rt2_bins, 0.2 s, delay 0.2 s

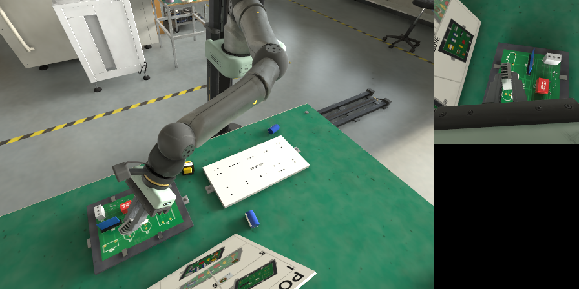R 580 -609 91, 18 -65 -74, -96 -26 0, 15. Camera 825 -525 578, -57 31 -76, 46 89 2

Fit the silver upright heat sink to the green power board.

0 129 113 125 109 123 109 255
